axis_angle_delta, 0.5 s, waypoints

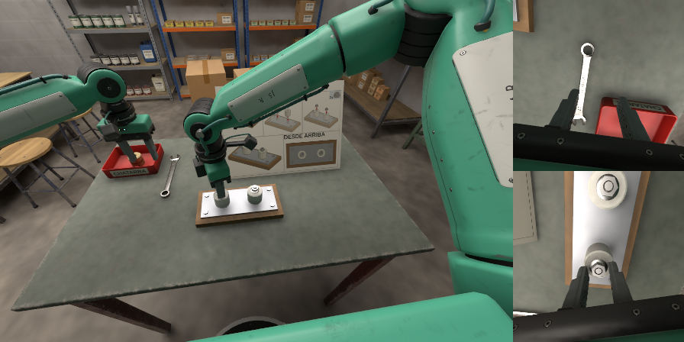R 483 47 89, 0 1 -100, -96 -28 0, 27. L 602 261 130, 1 0 -100, 1 100 0, 52. Base. Camera 137 -9 491, 70 -10 -70, -13 -99 0

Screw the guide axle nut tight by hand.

right position: -0.1 0.0 0.0; rotation: 0.00 -0.01 1.00 31.7
left position: 0.0 0.0 0.0
base: 0.0 0.0 0.0
